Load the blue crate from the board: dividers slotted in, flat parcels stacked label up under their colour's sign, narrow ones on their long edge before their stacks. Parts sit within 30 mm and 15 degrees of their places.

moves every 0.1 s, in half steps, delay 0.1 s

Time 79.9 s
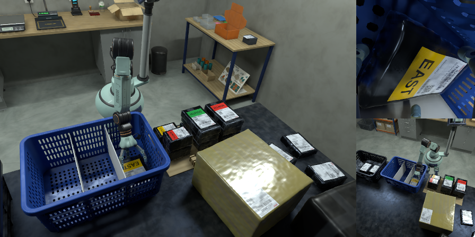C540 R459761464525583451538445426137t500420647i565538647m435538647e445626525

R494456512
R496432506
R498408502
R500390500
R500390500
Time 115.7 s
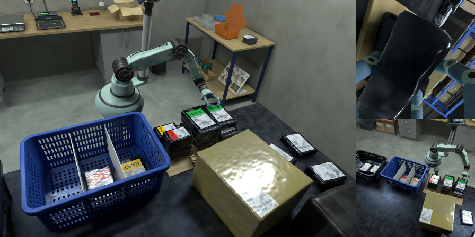C540 R583753591540534415514406469069t500442647i529519647m471519648e515660619

Rt500544488i461475472m539474471
R500498500t500538489i468475476m531474475
R500468500t500538488i476473480m523473480
R500434498i482474484m517474484
R502414492508500504500t500536489
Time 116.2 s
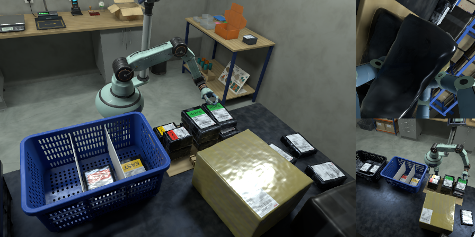C540 R583748591540532414514405470039t500454645i505518639m495517638e514659619

R504404484508500504500
R506396476508500504500i483478482
R508392472510500504500
R508392470510498504500
R508392468508498504500
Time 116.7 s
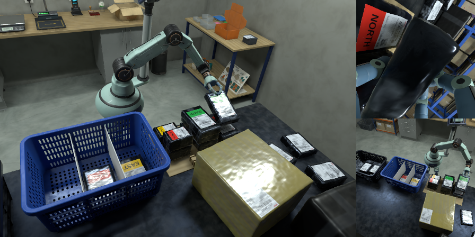C540 R585722586539542418518409462036t500453645i505515640m495515640e505637611

R504396466508498504500
R498396460508498504500
R488402454508500504500
R478408446508500504500
R466420440510498504500
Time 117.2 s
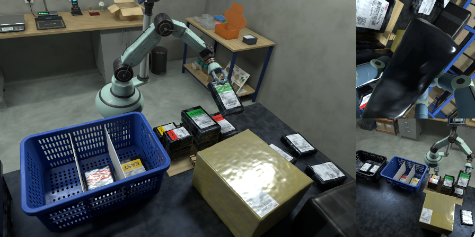C540 R585695575538553424523415453036t500453645i505515640m495515640e490619600

R454428434510500506500
R444440428508500506500
R436450426508500504500
R432462428508502504500
R428470426506502504500
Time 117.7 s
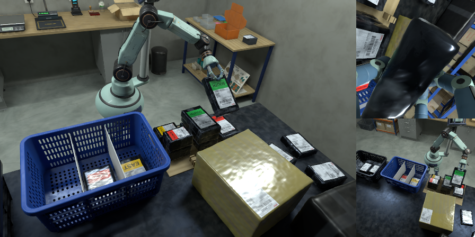C540 R569677554536563431528422444036t500453645i505515640m495515640e466604586

R428474426506500504500
R426474426506500504500
R424474426508502504500
R424476426508502504500
R426476426506500504500
